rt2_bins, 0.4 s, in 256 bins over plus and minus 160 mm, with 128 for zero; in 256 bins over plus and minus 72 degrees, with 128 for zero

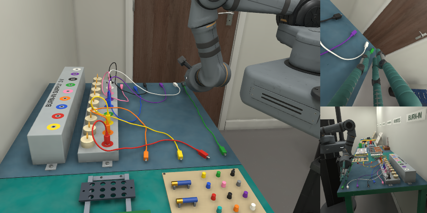R 528 1 44, 82 -38 -42, 38 -19 91, 23. Base. Camera -219 686 415, 72 -54 -44, -57 -82 6

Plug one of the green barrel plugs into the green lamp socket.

0 151 115 114 128 128 128 210 128 128 128
